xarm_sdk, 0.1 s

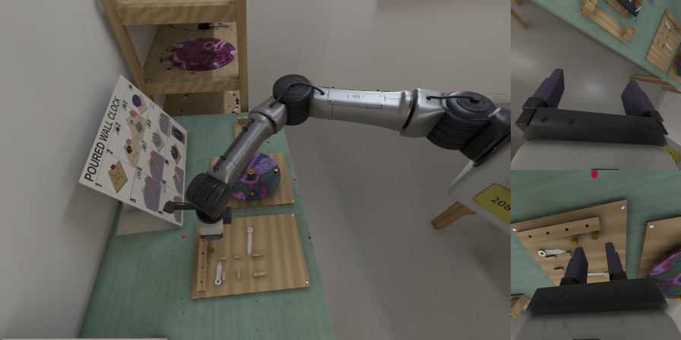R 569 -486 58, 7 -5 -100, -57 -82 0, 31. L 467 191 274, 43 -39 -81, -35 -90 25, 94. Base. Camera 659 -209 659, -40 -47 -79, -76 64 1
right.set_servo_cartesian([568.9, -485.8, 57.7, -180.0, -4.8, -34.7])
right.set_gripper_position(285)
left.set_servo_cartesian([466.6, 190.9, 274.1, 162.8, -32.0, -12.0])
left.set_gripper_position(850)
base.move(0.0, 0.0, 0.0)

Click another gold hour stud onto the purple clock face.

right.set_servo_cartesian([568.8, -486.8, 51.7, -180.0, -4.8, -34.8])
base.move(0.0, 0.1, 0.0)
